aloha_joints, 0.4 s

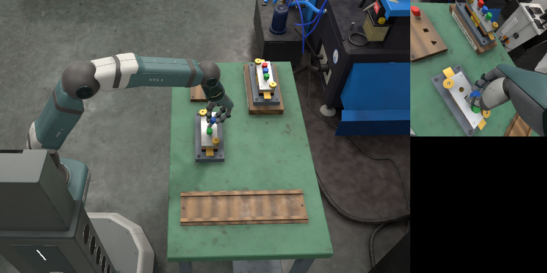R joints 70 28 82 55 1, 271 -526 105, -11 36 -93, 30 -88 -37, 13, tips 15 33 125, 24 60 126, 6 62 125. Torso joints 483. Base. Camera -611 -500 1171, 60 0 -80, 1 -100 1
[1.218, 0.488, 1.437, 0.954, 0.026, 0.14, 0.015, 0.033, 0.125, 0.024, 0.060, 0.126, 0.006, 0.062, 0.125, 0.483, 0.000, 0.000, 0.000]

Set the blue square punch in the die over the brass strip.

[1.215, 0.497, 1.435, 0.949, 0.029, 0.00, 0.016, 0.042, 0.122, 0.023, 0.055, 0.124, 0.006, 0.058, 0.123, 0.483, 0.000, 0.000, 0.000]
